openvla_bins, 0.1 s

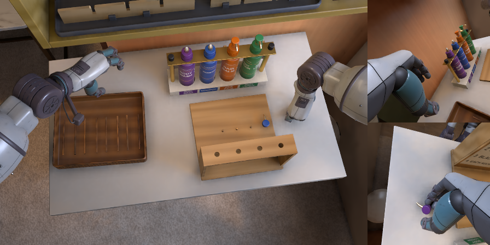R 404 -68 1255, 19 -15 97, -32 92 21, 35, tips 22 31 153, 31 87 156, 6 85 154. L -217 -130 1031, 18 8 98, -54 84 3, 67, tips 22 -14 153, 30 -102 155, 6 -102 154. Base. Camera 1195, 0 -34 -94

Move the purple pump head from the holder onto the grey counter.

128 128 128 128 128 128 79 128 128 128 128 129 128 128 128 128 128 128 128 128 128 128 144 128 128 128 128 128 128 128 128 128 128 128 128
